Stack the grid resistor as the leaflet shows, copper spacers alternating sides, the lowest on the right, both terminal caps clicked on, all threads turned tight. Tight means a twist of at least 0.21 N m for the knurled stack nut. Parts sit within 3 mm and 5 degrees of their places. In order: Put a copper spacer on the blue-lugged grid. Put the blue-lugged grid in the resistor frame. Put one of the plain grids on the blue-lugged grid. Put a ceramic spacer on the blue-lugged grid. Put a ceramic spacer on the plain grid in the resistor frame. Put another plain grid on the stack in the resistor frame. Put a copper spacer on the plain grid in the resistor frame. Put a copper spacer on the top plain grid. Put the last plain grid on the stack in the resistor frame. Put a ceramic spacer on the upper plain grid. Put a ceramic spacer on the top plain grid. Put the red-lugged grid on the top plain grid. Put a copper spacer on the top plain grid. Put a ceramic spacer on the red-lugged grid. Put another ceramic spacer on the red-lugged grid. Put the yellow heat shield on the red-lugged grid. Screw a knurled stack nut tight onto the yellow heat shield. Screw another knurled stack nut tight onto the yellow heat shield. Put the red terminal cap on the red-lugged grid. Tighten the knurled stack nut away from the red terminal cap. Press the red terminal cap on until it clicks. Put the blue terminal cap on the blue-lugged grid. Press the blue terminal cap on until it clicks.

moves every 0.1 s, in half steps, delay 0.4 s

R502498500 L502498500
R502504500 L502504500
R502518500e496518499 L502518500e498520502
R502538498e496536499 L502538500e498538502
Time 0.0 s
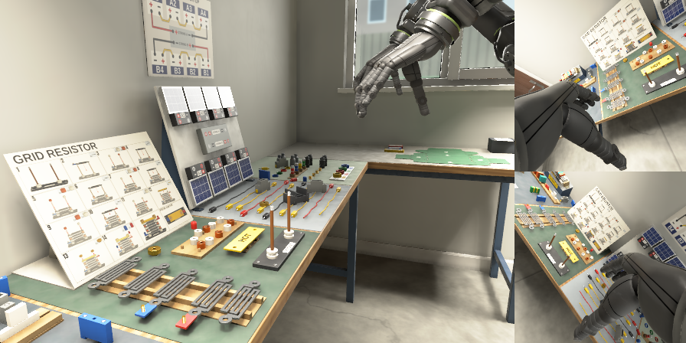C512 R575500484500600500400500509080t513490603i518589604m503590605r489590602l476588586e645429535 L553506398500600500600500491081t513510603i518411604m503410605r489410602l476412586e606452326

R502554498e496552499 L502554498e498554500
R502556498e498556500 L502556498e500556500
R502550500e502556500 L502548498e500554500
R504532501e502540500 L502532500
hold
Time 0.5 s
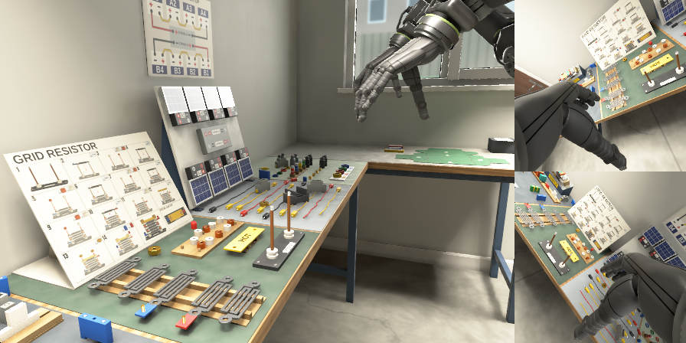C512 R575502484500600500400500509080t513490603i518589604m503590605r489590602l476588586e645431535 L553508398500600500600500491081t513510603i518411604m503410605r489410602l476412586e606454326

L504504501
hold
hold
hold
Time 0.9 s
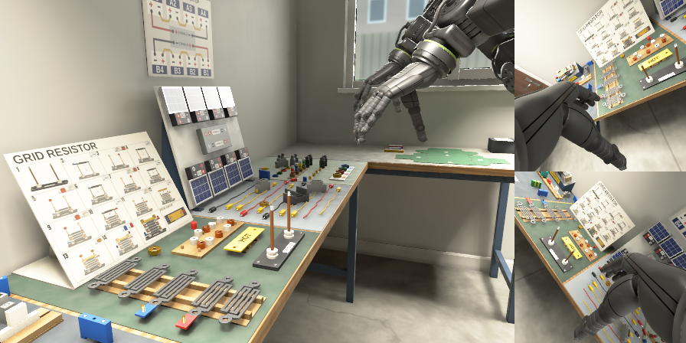C512 R575511484500600500400500509080t513490603i518589604m503590605r489590602l476588586e645440535 L553518398500600500600500491081t513510603i518411604m503410605r489410602l476412586e606463326

hold
R501498506500502502500
R500494518500506502500
R498488536497512505500e524504511
R498482555496518507500e539508519 L502498500
R500478576494524509500e554512526
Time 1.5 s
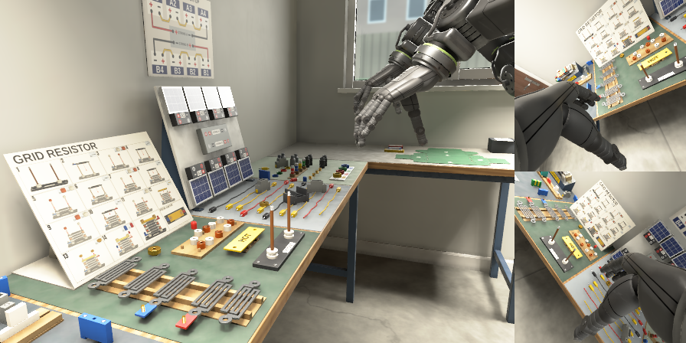C512 R575512484500600500400500509080t513490603i518589604m503590605r489590602l476588586e645441535 L553518398500600500600500491081t513510603i518411604m503410605r489410602l476412586e606464326

R503474591490530510500e564522534
R506476604487534512500e573532540
R511480611483538513500e579546544
R516490614479540512500e582560548
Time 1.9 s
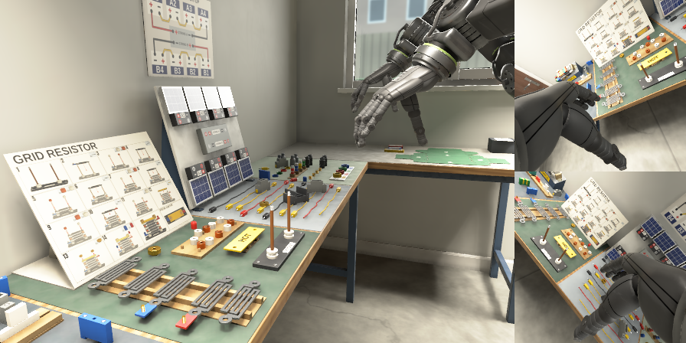C512 R574510488498600499401498514080t513490603i518589604m503590605r489590602l476588586e649441537 L553518398500600500600500491081t513510603i518411604m503410605r489410602l476412586e606464326

R521502609473538511500e579576550
R522516597467536509500
R518532576463532508500e557606547
R511546552460524506500e538618543
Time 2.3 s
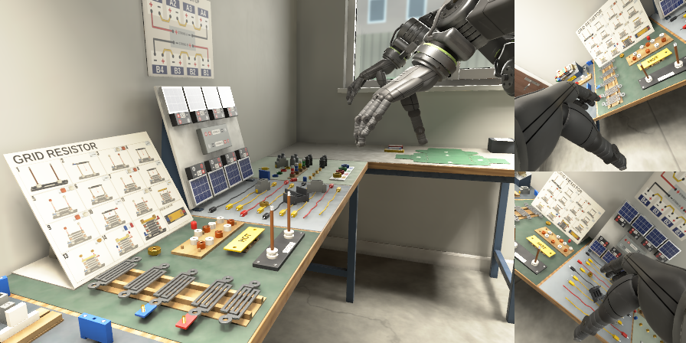C512 R575506506490599491406494535080t513490603i518589604m503590605r489590602l476588586e661446544 L553518398500600500600500491081t513510603i518411604m503410605r489410602l476412586e606464326

R500558518458516503500e514628540
R487566485459506501500e487632534
R474568449463496500500e457628528
R463562416468486497500
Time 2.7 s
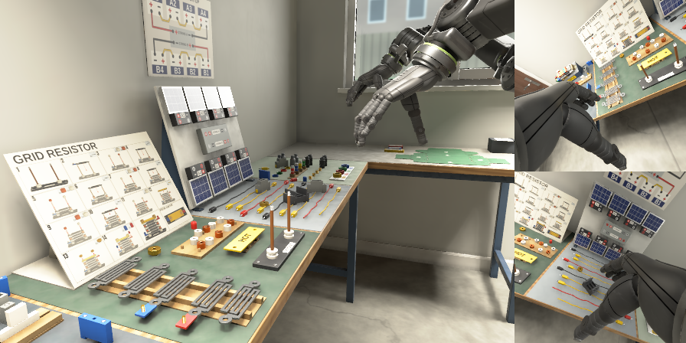C512 R577508520482596478415496552080t513490603i518589604m503590605r489590602l476588586e673461552 L553518398500600500600500491081t513510603i518411604m503410605r489410602l476412586e606464326

R457554388474476496500e407602506 Le500500500
R455542367482470496500e386578496
R458530356493464496500e376548487
R464522353505460497500e368516478
